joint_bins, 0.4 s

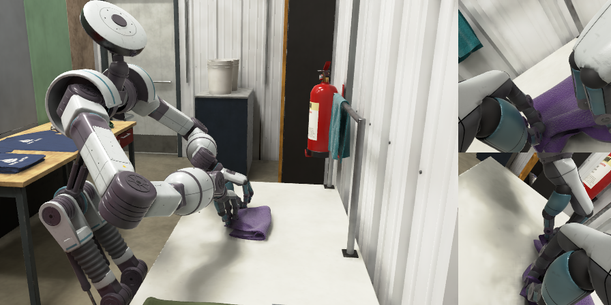R joints 80 49 -91 122 47 -36 6, 523 4 821, 16 11 -98, 26 95 15, 1, tips 22 51 151, 29 73 154, 6 70 154. L joints 59 53 -75 133 -3 -79 82, 562 137 842, 27 1 -96, -96 -1 -27, 0, tips 22 -56 151, 33 -65 154, 6 -65 152. Torso joints 489. Base. Camera 739 -1475 1502, -14 96 -26, 99 15 0

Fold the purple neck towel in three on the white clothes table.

137 129 127 132 135 125 129 1 128 128 128 128 128 128 128 128 128 132 128 131 130 137 125 124 0 128 128 128 128 128 128 128 128 128 129 128 128 128
